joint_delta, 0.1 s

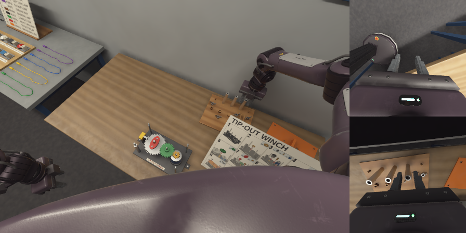R joints 76 48 -112 51 -58 12 138, 530 -466 936, 0 0 -100, -63 -77 0, 31. L joints 93 93 -131 114 -54 -15 -145, 287 417 961, 0 0 -100, 95 32 0, 41. Torso joints 921. Base. Head -10 60. Camera 122 -11 1615, 49 -9 -87, -17 -98 0

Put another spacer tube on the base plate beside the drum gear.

R499498500497501500500500 B500500500
